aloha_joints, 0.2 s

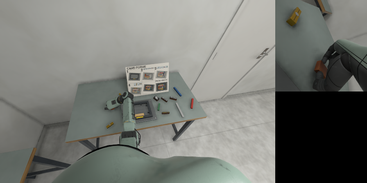R joints 26 24 64 49 -80 -117, 672 -114 11, 43 1 -90, 20 97 11, 15, tips 23 32 129, 23 79 130, 8 53 82, -14 48 73. Torso joints 780. Base. Head -31 50. Camera 96 -40 876, 55 -34 -77, -52 -85 0
[0.460, 0.424, 1.118, 0.850, -1.398, -2.049, 0.13, 0.023, 0.032, 0.129, 0.023, 0.079, 0.130, 0.008, 0.053, 0.082, -0.014, 0.048, 0.073, 0.780, 0.000, 0.000, 0.000, -0.550, 0.873]

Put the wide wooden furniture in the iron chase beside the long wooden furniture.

[0.460, 0.419, 1.162, 0.846, -1.424, -2.020, 0.01, 0.023, 0.037, 0.127, 0.024, 0.073, 0.128, 0.008, 0.053, 0.079, -0.014, 0.049, 0.071, 0.780, 0.000, 0.000, 0.000, -0.550, 0.874]
